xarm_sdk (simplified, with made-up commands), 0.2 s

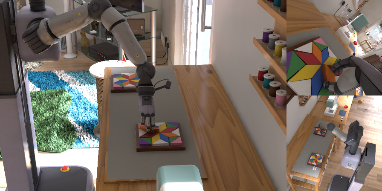R 488 -465 47, -1 1 -100, -3 -100 -1, 25, tips 13 19 105, 20 57 105, 6 57 105, -8 35 49. Base. Camera 406 -1820 839, 4 90 -44, 100 -5 -1
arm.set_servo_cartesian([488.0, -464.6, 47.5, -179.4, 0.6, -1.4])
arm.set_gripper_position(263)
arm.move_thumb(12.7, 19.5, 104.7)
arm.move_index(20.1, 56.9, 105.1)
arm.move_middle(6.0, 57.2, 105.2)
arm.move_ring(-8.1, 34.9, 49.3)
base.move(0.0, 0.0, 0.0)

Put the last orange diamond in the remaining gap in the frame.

arm.set_servo_cartesian([487.0, -463.9, 45.2, -179.8, 0.0, -1.5])
arm.set_gripper_position(108)
arm.move_thumb(13.5, 26.2, 103.6)
arm.move_index(19.9, 53.0, 104.4)
arm.move_middle(5.2, 53.8, 104.3)
arm.move_ring(-8.1, 34.9, 49.2)
base.move(0.0, -0.1, 0.0)
